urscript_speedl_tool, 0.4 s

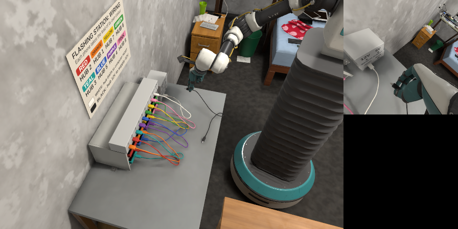R 94 865 915, -17 94 -28, 1 29 96, 5, tips 17 33 125, 22 55 125, 4 50 121, -10 40 66, -21 39 59. Base. Camera 1768, 0 76 65, 100 0 0

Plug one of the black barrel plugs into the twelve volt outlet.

speedl(in_tool([0.033, 0.014, 0.042, 0.10, -0.09, 0.33]), a=5)
rq_move(255)
set_thumb([0.000, 0.000, 0.000])
set_index([0.000, 0.000, 0.000])
set_middle([0.000, 0.000, 0.000])
set_ring([0.000, 0.000, 0.000])
set_little([0.000, 0.000, 0.000])
set_base([0.000, 0.000, 0.000])
